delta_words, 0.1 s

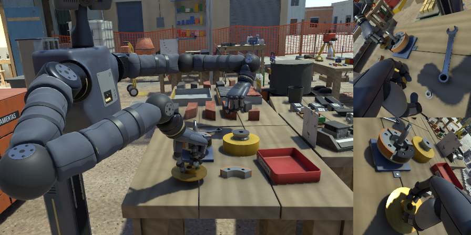R 18 367 736, 0 100 0, 75 0 66, 27, tips 16 25 124, 24 66 125, 6 67 125, -10 43 55, -22 42 51. L 218 330 1106, 0 100 0, 70 0 72, 15, tips 17 -26 106, 17 -68 107, 6 -44 74, -10 -41 66, -21 -38 59. Base. Camera 415, -1 29 96, 100 5 0

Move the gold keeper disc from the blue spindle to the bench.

R left 1 down 19 near 1 tipaway 0 close 15t502520494i498491497m499489496r500500500l501499501 L right 0 open 1t500499501i500500500m500500500r500500500l501500499 B500500500
